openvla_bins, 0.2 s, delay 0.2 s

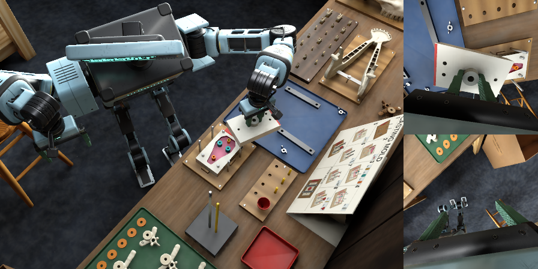R -398 46 1057, 1 52 85, -89 39 -23, 110. L 183 -49 1244, 1 51 86, -90 39 -21, 34. Base. Camera 1201, -1 -52 -85

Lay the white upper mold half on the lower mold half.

128 128 128 128 128 128 255 99 141 122 126 114 104 0 128 128 128
